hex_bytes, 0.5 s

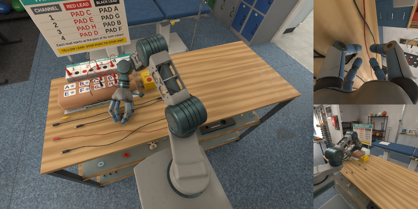R -185 666 363, -10 61 -79, -76 -56 -34, 35, tips 0 -27 157, 27 0 158, 0 27 157, -27 0 158. Base. Head -18 56. Camera 1526, 0 83 56, 100 0 0

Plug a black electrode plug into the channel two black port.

79779087D7F981F7F8CAC8008188067DF8008008007DF8008238007FC800800800800800
